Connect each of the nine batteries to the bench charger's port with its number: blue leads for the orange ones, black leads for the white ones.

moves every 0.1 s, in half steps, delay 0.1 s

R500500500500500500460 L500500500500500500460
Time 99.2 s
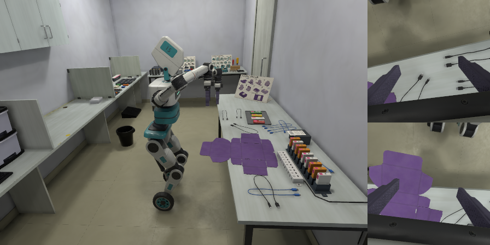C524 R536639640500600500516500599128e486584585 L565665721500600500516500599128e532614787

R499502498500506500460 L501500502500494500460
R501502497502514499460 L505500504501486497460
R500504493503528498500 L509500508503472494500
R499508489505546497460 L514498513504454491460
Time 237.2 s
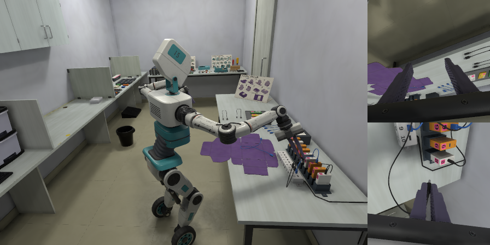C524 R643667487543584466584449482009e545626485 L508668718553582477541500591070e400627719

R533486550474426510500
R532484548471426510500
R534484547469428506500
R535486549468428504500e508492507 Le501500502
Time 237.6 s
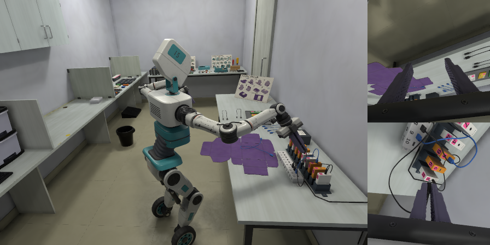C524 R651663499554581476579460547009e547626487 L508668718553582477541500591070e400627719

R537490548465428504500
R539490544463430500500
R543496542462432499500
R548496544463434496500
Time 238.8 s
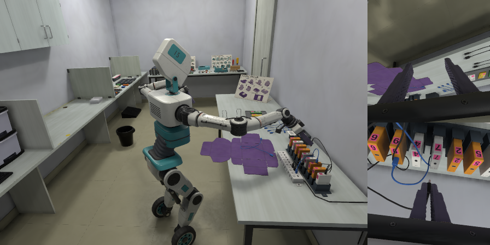C524 R677674531569572495508500600009e562626503 L508668718553582477541500591070e400627719

R500518507
hold
hold
hold
R500508500498500501500
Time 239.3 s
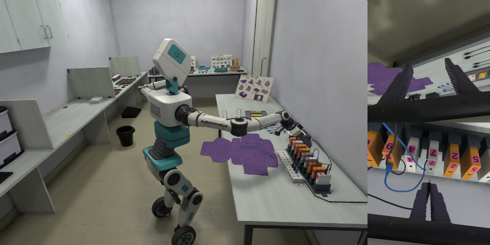C524 R677677532569572495508500600009e563627504 L508668718553582477541500591070e400627719

R500518500
R501528502
R501532502
R500526500
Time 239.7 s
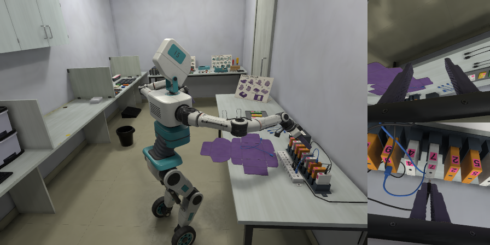C524 R678681532569573494508501600009e563628504 L508668718553582477541500591070e400627719

R500518500
R500516500
R498520501
R497524499
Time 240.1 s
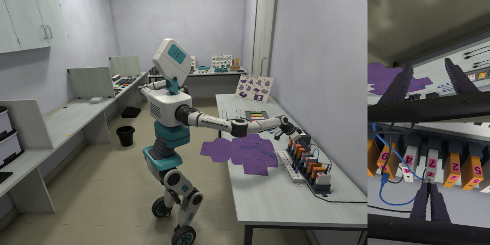C524 R678686532569572494508500600009e563629505 L508668718553582477541500591070e400627719

R499532498
R499538498500500504500
R497542499
R497526499
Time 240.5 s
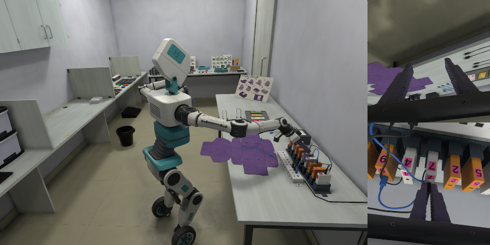C524 R678688532570571494508500600009e563630504 L507668718553581477541500591070e400627719

R497514499
R497506499
R497498499
R497496499
